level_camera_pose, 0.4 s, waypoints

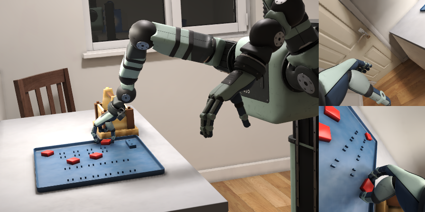R -233 533 1861, 2 99 15, -98 -1 20, 40, tips 13 13 105, 20 65 105, 5 65 105, -8 34 56. L 117 288 1046, 0 100 0, 91 0 41, 81, tips 13 10 103, 18 -89 104, 3 -89 105, -11 -90 102. Base. Camera 554, -1 22 98, 100 7 0
R442633715502599515402499520040t500500500i500500500m500500500r500500500 L529572511500600500591500541081t500500500i500500500m500500500r500500500 B500500500

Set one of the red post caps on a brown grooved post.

R442634715502599515402499520036t500504500i500497500m500496500r500501499
